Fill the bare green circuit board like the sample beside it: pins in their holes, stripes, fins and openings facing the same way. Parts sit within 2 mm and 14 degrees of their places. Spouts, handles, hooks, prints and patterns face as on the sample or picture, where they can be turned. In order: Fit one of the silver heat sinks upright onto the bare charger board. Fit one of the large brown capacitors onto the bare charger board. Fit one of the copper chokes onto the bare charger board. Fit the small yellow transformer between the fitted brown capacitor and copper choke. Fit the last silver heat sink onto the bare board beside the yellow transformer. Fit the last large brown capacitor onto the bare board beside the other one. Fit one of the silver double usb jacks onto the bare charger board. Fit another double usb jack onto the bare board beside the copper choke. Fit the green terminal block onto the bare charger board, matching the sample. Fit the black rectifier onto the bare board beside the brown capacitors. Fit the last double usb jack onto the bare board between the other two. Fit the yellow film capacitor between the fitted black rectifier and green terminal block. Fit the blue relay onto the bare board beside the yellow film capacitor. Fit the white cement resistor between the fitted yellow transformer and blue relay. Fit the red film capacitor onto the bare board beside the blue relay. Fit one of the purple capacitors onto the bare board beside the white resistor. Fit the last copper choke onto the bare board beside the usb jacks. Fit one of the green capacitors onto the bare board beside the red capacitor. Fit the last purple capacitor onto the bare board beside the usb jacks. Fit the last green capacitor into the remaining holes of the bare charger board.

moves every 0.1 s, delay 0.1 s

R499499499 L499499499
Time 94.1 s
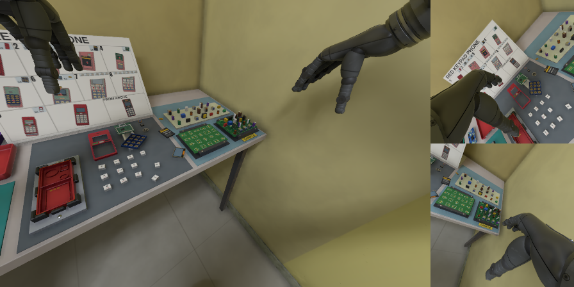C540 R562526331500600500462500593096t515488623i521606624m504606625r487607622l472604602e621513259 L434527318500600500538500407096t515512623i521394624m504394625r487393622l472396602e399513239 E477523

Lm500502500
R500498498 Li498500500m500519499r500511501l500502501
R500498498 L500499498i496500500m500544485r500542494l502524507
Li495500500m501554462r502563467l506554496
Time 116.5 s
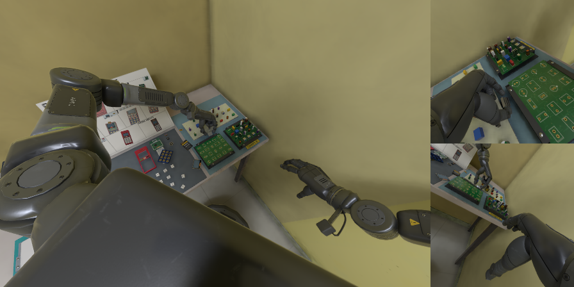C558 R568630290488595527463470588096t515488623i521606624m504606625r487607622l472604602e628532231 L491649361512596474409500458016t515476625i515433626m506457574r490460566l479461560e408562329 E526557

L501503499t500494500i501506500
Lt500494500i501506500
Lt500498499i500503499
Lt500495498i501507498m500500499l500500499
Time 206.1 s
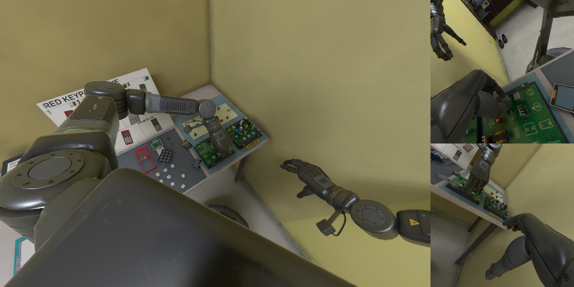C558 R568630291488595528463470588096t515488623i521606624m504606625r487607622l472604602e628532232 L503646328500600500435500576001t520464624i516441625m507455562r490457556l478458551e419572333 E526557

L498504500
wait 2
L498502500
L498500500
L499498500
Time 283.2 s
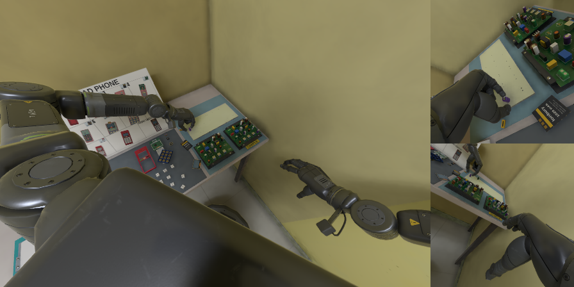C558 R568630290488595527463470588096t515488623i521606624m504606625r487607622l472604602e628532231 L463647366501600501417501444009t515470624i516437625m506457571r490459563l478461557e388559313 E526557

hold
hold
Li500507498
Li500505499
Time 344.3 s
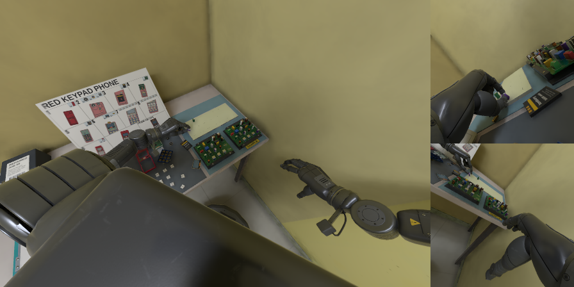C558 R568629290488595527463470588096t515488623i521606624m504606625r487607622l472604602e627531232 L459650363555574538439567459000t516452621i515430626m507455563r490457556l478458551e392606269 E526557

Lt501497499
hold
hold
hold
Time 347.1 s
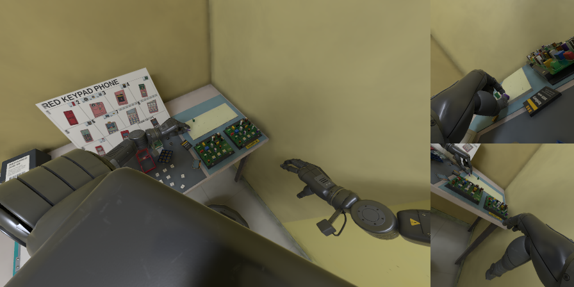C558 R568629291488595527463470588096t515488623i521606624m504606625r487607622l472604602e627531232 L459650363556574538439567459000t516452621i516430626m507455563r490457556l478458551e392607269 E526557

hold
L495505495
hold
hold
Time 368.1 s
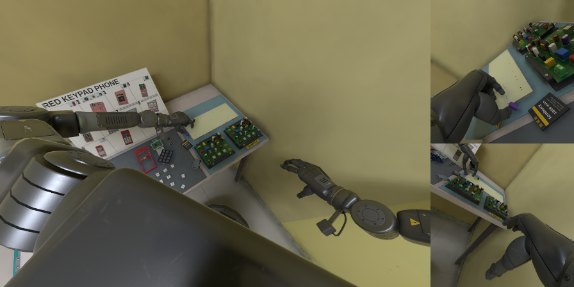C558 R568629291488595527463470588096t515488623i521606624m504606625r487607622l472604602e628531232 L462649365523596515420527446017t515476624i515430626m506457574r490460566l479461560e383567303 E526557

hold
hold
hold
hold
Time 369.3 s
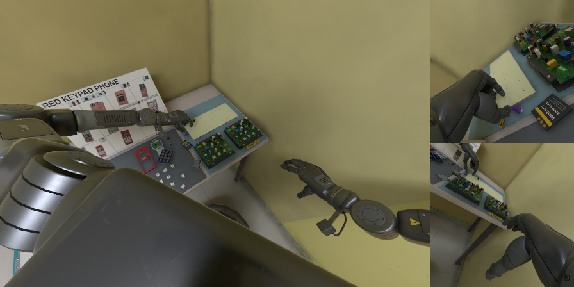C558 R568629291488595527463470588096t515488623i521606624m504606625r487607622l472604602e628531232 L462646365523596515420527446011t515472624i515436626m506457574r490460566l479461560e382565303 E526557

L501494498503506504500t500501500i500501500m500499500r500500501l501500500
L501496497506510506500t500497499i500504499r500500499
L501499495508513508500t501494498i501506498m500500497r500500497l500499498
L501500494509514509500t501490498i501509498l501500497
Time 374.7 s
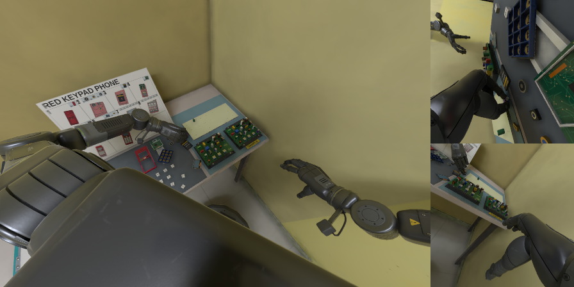C558 R568629291488595527463470588096t515488623i521606624m504606625r487607622l472604602e628532232 L459652357548571552427500568000t514465625i516443626m507456565r490458558l478458552e382581293 E526557

Lt500501500i500499500r500501500
Lt501502500i500498500
Lt501502500i500497500
Lt501505500i499493500m500500502r500500502l500501501
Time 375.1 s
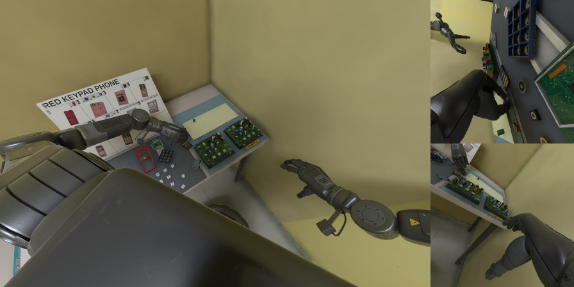C558 R568629291488595527463470588096t515488623i521606624m504606625r487607622l472604602e628532232 L459652357548571552427500568003t514467625i516441626m507456565r490459558l478458552e382581293 E526557

Lt500506500r500502503l500502504
Lt500503500m500503504r500501506l500501503
Lm500502505l500500503
L501498500r500499503l500500503
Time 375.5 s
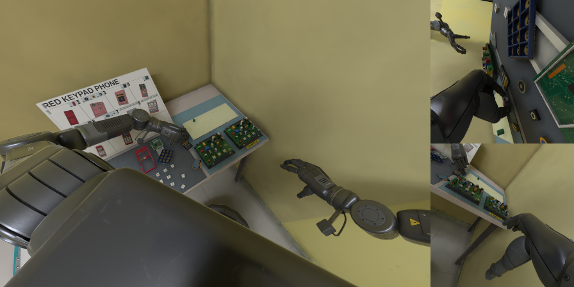C558 R568629291488595527463470588096t515488623i521606624m504606625r487607622l472604602e628532232 L459652357548571552427500568011t515472625i515435626m507457567r490460561l478460555e382581293 E526557

L501497500r500500502l501500502
L501495500m500500502r500500502
L501493500l501500501
L501491501m500499502
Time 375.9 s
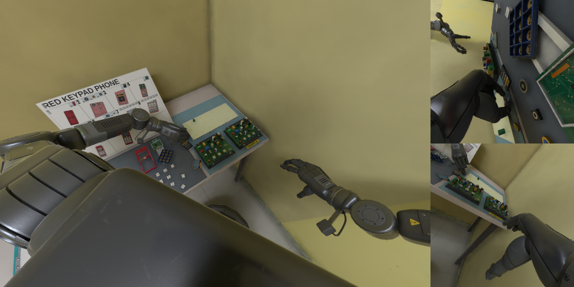C558 R568629291488595527463470588096t515488623i521606624m504606625r487607622l472604602e628532232 L459651357548571552427500568011t515472625i515434626m507458571r490460565l478460558e382580293 E526557

L502490503501498499500l500501501
L505491505502496498500e498495500
L506495505503495498500m499499501e499498499
L506497505503495498500e500502498
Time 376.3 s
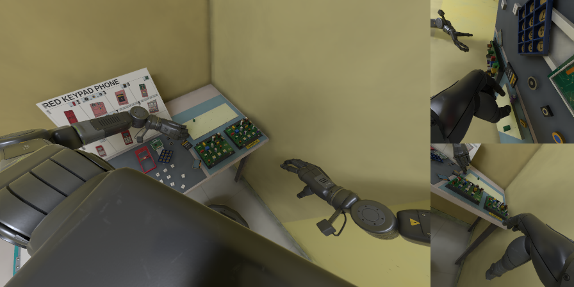C558 R568629291488595527463470588096t515488623i521606624m504606625r487607622l472604602e628532232 L460647358547569554425500566011t515472625i515434626m507457573r490460566l478461559e381578294 E526557

L504499503e500503498
Lm500500501e500501500
hold
hold
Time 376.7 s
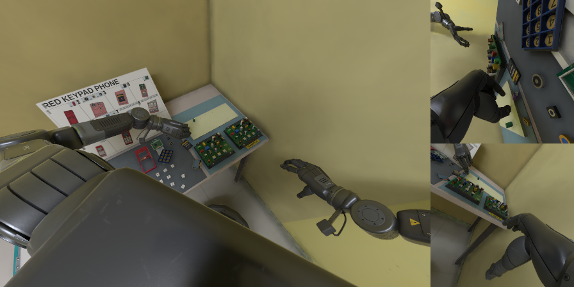C558 R568629291488595527463470588096t515488623i521606624m504606625r487607622l472604602e628531232 L461647360546567558422500562012t515472625i515434626m506457574r490460566l478461559e381578293 E526557

Lt500501500i500499500
Lt500510502i499489502
Lt500524502i499474501
Lt500533499i500467498
Lt501529497i501473496
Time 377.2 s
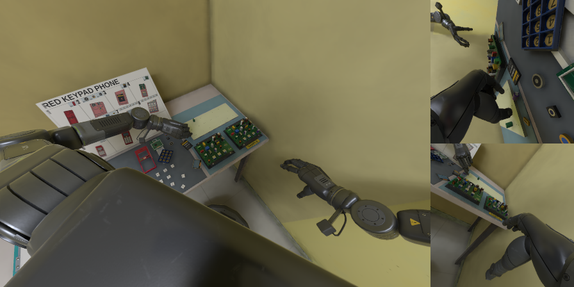C558 R568629291488595527463470588096t515488623i521606624m504606625r487607622l472604602e628531232 L461646360546567558422500562029t515483627i514421628m506457574r490460566l478461559e381578293 E526557

hold
Lt500508498
hold
hold
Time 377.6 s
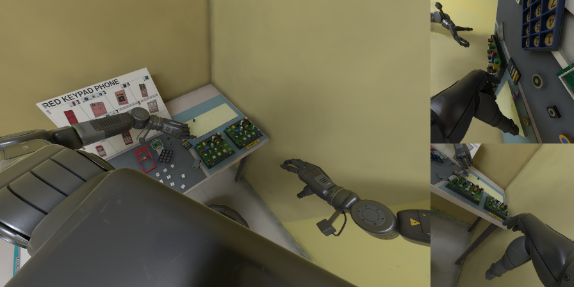C558 R568629291488595527463470588096t515488623i521606624m504606625r487607622l472604602e628531232 L461647360546567558422500562071t515512623i515396624m506457574r490460566l478461559e381578293 E526557

L500500500t500495501i500506501
L500501500500499500500t500489501i500511501
L500502500t500488501i500512501
L501502500t500489499i500508498
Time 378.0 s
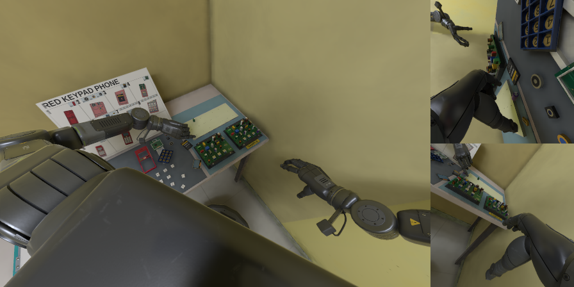C558 R568629291488595527463470588096t515488623i521606624m504606625r487607622l472604602e628531232 L461647360546567558421500562058t515504624i515406626m506457574r490460566l478461559e381579293 E526557

L501503500t500490493i500509490
L500503500t500488485i500511483
L500503500t501490485i501510485
L500502500t501491489i501509492
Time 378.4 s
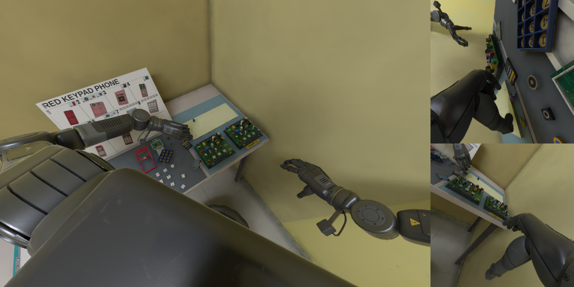C558 R568629291488595527463470588096t515488623i521606624m504606625r487607622l472604602e628531232 L461649360546567558421500562034t515488614i515421612m506457574r490460566l478461559e382580293 E526557

L501502500t501489495i501510498
L501502500t501491498i501506499
L501502500t501492500i501505500
Lt500502500i500501499
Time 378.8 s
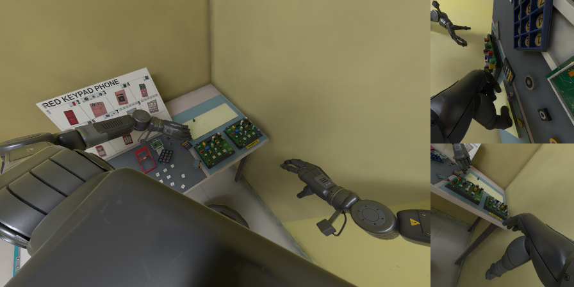C558 R568629291488595527463470588096t515488623i521606624m504606625r487607622l472604602e628531232 L461650360546567558421500562017t517475607i517431608m506457574r490460566l478461559e382581293 E526557

L500501499t499502499i500503499m500500498r500500498l501500499
Lt500501500i500503500m500499500r500500501l501500500
L501500500t500497500r500500501
L501500500t501496500m500500501l500500501
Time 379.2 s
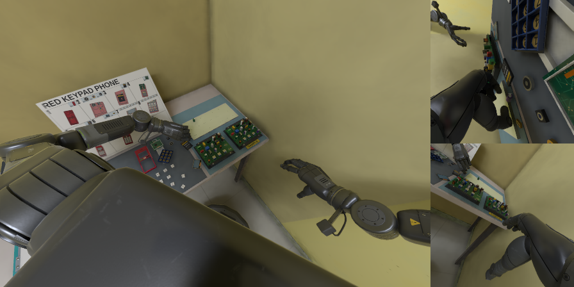C558 R568629291488595527463470588096t515488623i521606624m504606625r487607622l472604602e628531232 L461650360546567558421500562017t517476606i517434607m506456574r490460566l479461559e382582292 E526557

Lt500499500
Lt500498499i500503499m500500499r500500499l500500499
Lt500501500i500501500m500500501r500500499l501500500
Lt500498499i500502499m500500499l500500499
L501500500t501498500i500499500m500500501r500500501l500500501
L501504500
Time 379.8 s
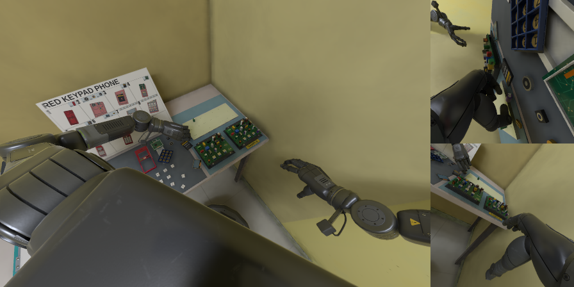C558 R568629291488595527463470588096t515488623i521606624m504606625r487607622l472604602e628531232 L461651360546567558421500562013t517474606i518436607m506457574r490460566l479461559e382582292 E526557

L500508500
L500508500
L501507500
L501505500
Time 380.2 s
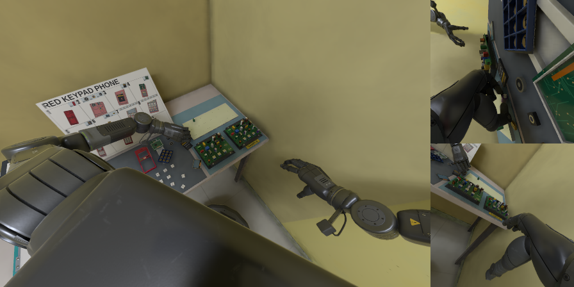C558 R568629291488595527463470588096t515488623i521606624m504606625r487607622l472604602e628531232 L461654360546567558421500562011t518471606i518435607m506457575r490460567l479461560e384585292 E526557

L500503500
Lt500501501
Li500500501
hold
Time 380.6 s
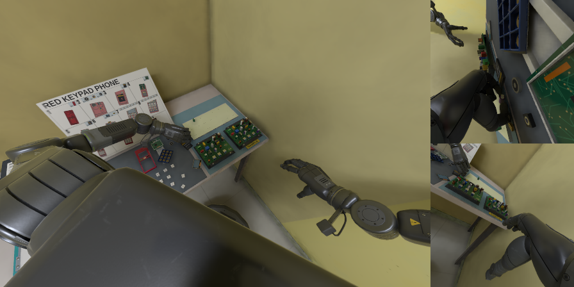C558 R568629291488595528463470588096t515488623i521606624m504606625r487607622l472604602e628531232 L461655360546567559421500562011t517471606i518435607m506457575r490460567l479461560e384586292 E526557

hold
Lt500496501i500504501
hold
Li501505500
Lt501497500i501505500
Li501506500
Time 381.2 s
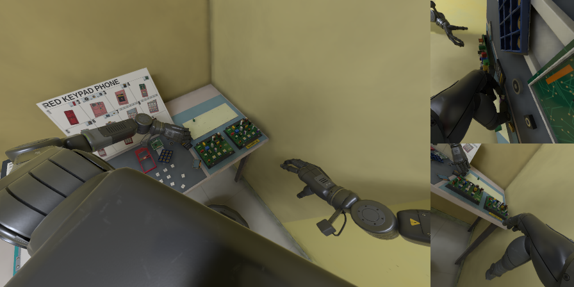C558 R568629291488595528463470588096t515488623i521606624m504606625r487607622l472604602e628531232 L461655360546567558421500562007t517468607i518437608m506457575r490460567l479461560e384586292 E526557

Lt501498500
Lt500498500i500506500
Lt500498500i501506500
Lt500499500
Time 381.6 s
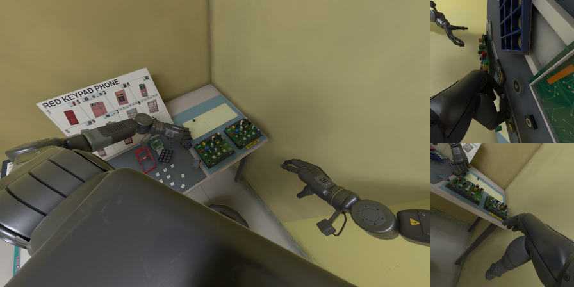C558 R568629291488595528463470588096t515488623i521606624m504606625r487607622l472604602e628531232 L461654360546567558421500562003t517466607i518440608m506457575r490460567l479461560e384586292 E526557

Lt500501499i500502498m500500499r500500499
Lt501498498i501504497m500500497r500500497l500500498
Ll501500497
Lm500500497r500500497
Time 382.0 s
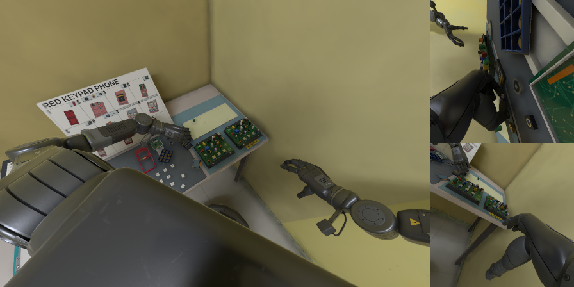C558 R568629291488595528463470588096t515488623i521606624m504606625r487607622l472604602e628531232 L461655360546567558421500562002t517466606i518441608m506456573r490460565l479461559e384586292 E526557

Lm500500497r500500497l501499497
Lm500500497r500500497
Lm500500497r500500497l500500498
Lm500500497r500500497l500500498
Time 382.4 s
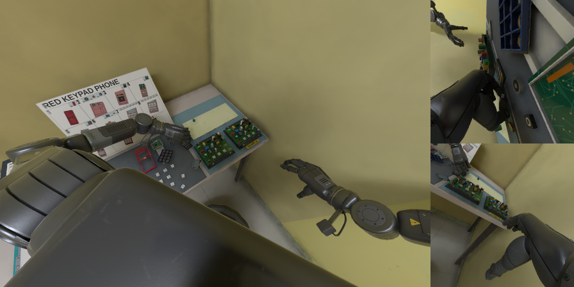C558 R568629291488595528463470588096t515488623i521606624m504606625r487607622l472604602e628531232 L461655360546567559421500562001t518465606i518441607m506456569r490460561l479460555e384586292 E526557

hold
Lm500500497r500499498l500499498
L499501500
L499498500
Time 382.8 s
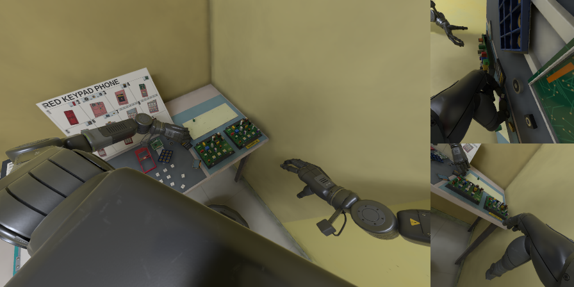C558 R568629291488595528463470588096t515488623i521606624m504606625r487607622l472604602e628531232 L461655360546567558421500562001t518465606i518441607m506456565r490460558l478459553e384585292 E526557

L500495500m500499499r500498499
L501491500i500503499m500499500
L500490500t500499500i500502500m500500501r499499501l500500501
L500490500m500500502
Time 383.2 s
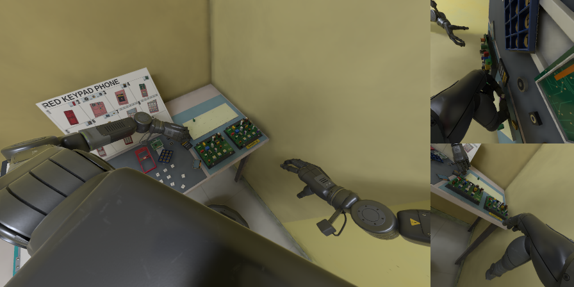C558 R568629291488595527463470588096t515488623i521606624m504606625r487607622l472604602e628531232 L461652360546567558421500562002t518465606i518442608m506455564r490458557l478459552e383584292 E526557

L501490500m500500503r500501502l500500502
L501489500t500498499i501503499m500500502e497490503
L501491500e497491502
Le499496501
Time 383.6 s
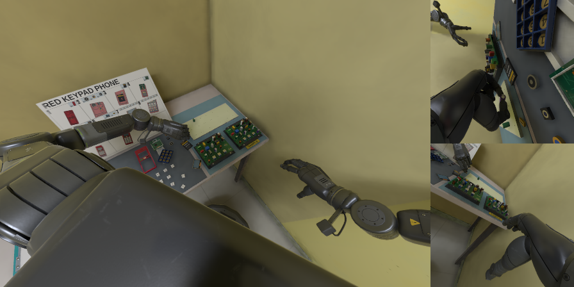C558 R568629291488595527463470588096t515488623i521606624m504606625r487607622l472604602e628532232 L461648360545567558421500562002t518466606i519442608m506456567r490459560l478459554e382580293 E526557

hold
L500499500
hold
L500497499
L501493500
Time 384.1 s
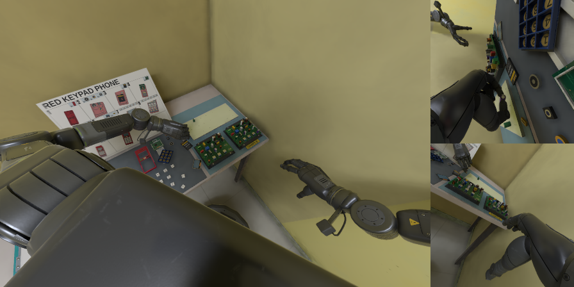C558 R568630291488595527463470588096t515488623i521606624m504606625r487607622l472604602e628532232 L461648360546567558421500562002t518466606i519443608m506456567r490459560l478459554e382579293 E526557

L501487500
L501479500
L504480501498498501500e496487502
L509487504496494503500e500492506
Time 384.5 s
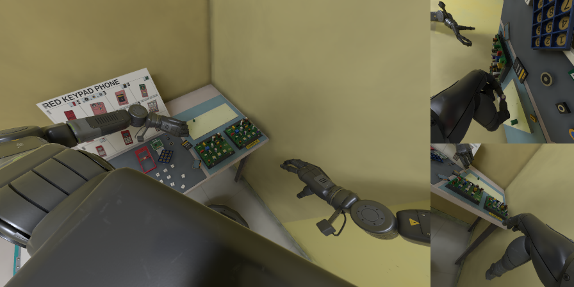C558 R568630291488595527463470588096t515488623i521606624m504606625r487607622l472604602e628532232 L461641360544568558421500561002t518466606i519443608m506456567r490459560l478459554e380574294 E526557

L515494506492489505500e504494512
L521496509489484507500
L524497511487482507500
L525497511485481506500
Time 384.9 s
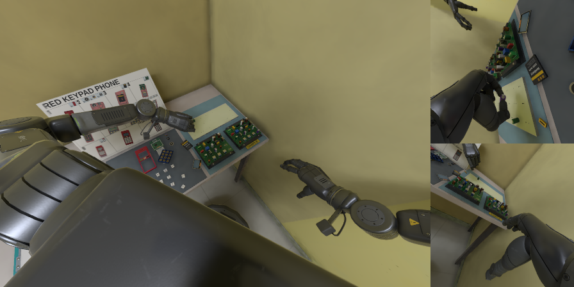C558 R568630291488595527463470588096t515488623i521606624m504606625r487607622l472604602e628532232 L469640364525580554410500543002t518466606i519443608m506456567r490459560l478459554e383573301 E526557

L525497512483479505500
L526497513482478504500
L527498515481476504500
L527498515481476502500
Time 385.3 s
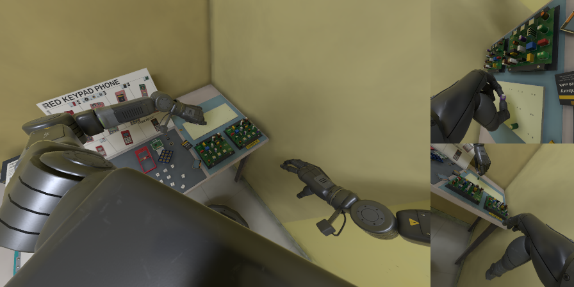C558 R568630291488595527463470588096t515488623i521606624m504606625r487607622l472604602e628532232 L478639368507592539401501516002t518466606i519443608m506456567r490459560l478459554e390579308 E526557

L527498515481476500500
L526499515481477498500
L526498515481477496500
L525498514481477495500
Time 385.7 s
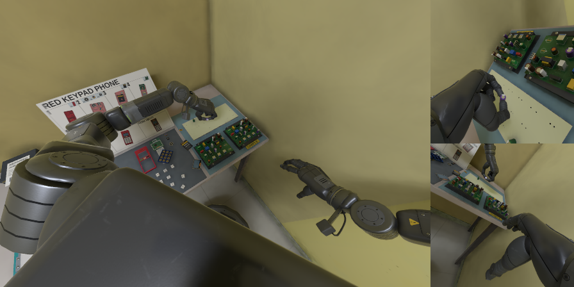C558 R568630291488595527463470588096t515488623i521606624m504606625r487607622l472604602e628532232 L489639374498599511402501480002t518466606i519443608m506456567r490459560l478459554e405588316 E526557

L524499514482476493500
L524499514483476491500
L524499514484477490500
L523500514485477489500
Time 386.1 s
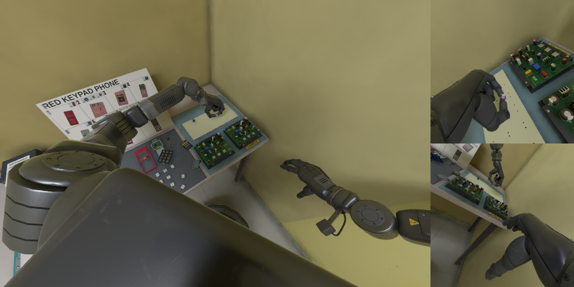C558 R568630291488595527463470588096t515488623i521606624m504606625r487607622l472604602e628532232 L500639379511598484415501447002t518466606i519443608m506456567r490459560l478459554e417592321 E526557

L522500514486477487500
L521500512488477486500
L520500510489478486500
L516500508492483489500
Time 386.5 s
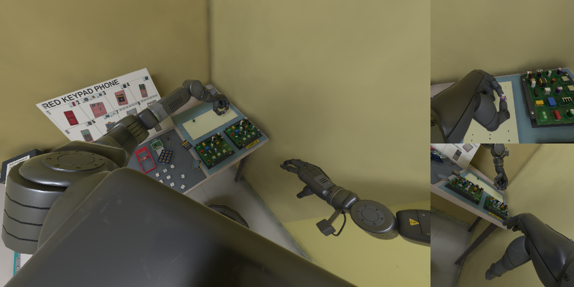C558 R568630290488595527463470588096t515488623i521606624m504606625r487607622l472604602e628532232 L511639385537589472439501421002t518466606i519443608m506456567r490459560l478459554e425597322 E526557

L511501506495488492500
L506507503498493495500
L502513500
L500519499
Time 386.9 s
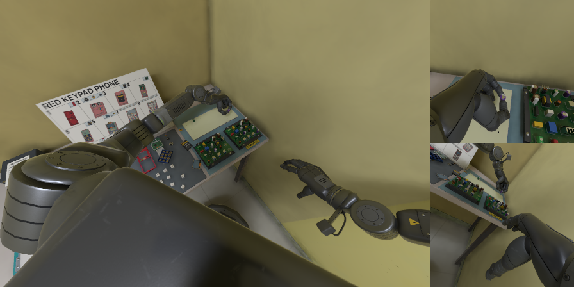C558 R568630291488595527463470588096t515488623i521606624m504606625r487607622l472604602e628532232 L516643387551582473452501412002t518466606i519443608m506456567r490459560l478459554e429601319 E526557

L499521499
L499517499
L499509500
L500503499
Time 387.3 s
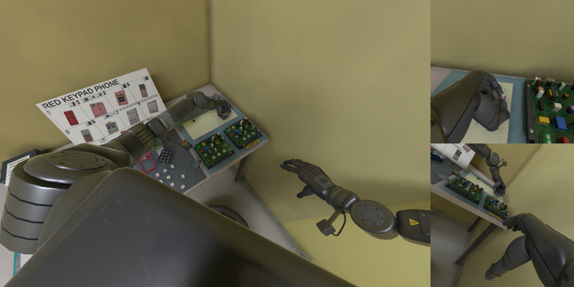C558 R568630290488595527463470588096t515488623i521606624m504606625r487607622l472604602e628532232 L516650387551582473452501412002t518466606i519443608m506456567r490459560l478459554e432604318 E526557

hold
hold
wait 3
L498498499
hold
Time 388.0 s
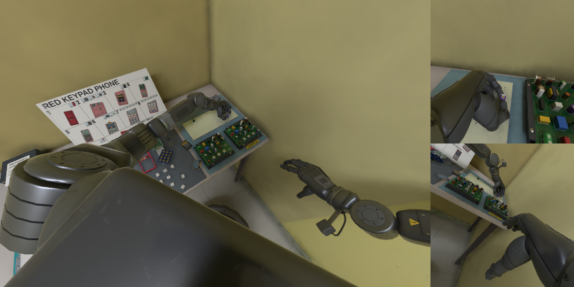C558 R568630291488595527463470588096t515488623i521606624m504606625r487607622l472604602e628532232 L516650387551582473452501412002t518466606i519443608m506456567r490459560l478459554e431604318 E526557

hold
hold
L500501499499498500500
L500503499498497500500
L500503499499498501500
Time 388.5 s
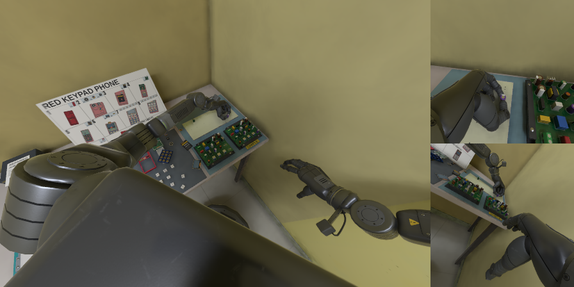C558 R568630291488595527463470588096t515488623i521606624m504606625r487607622l472604602e628532232 L516651387551582473453500412002t518466606i519443608m506456567r490459560l478459554e431604318 E526557

L499503500
hold
L500501499
L500501499
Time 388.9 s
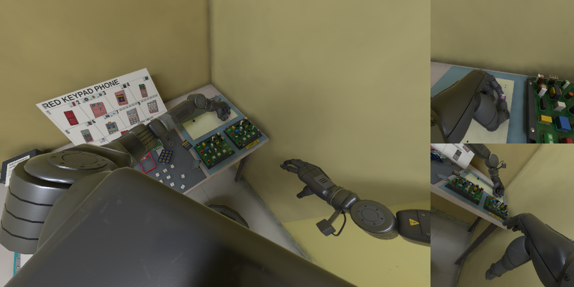C558 R568630291488595527463470588096t515488623i521606624m504606625r487607622l472604602e628532232 L516652387551582473455499411002t518466606i519443608m506456567r490459560l478459554e432604318 E526557

L499501499
hold
hold
Lt501498499i500502499m500500501r500500501
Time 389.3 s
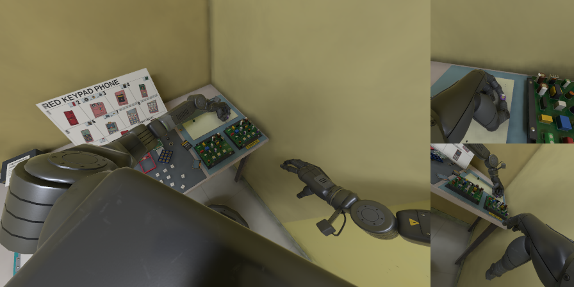C558 R568630291488595527463470588096t515488623i521606624m504606625r487607622l472604602e628532232 L516653387551582473455499411002t518466606i519443608m506456567r490459560l478459554e432604318 E526557

Lt500499500i500501500m500500501r500500501
Lt500501500i500499500m500500499r500500499
Lt500502500m500500499r500500499
Lt500502500i500498500
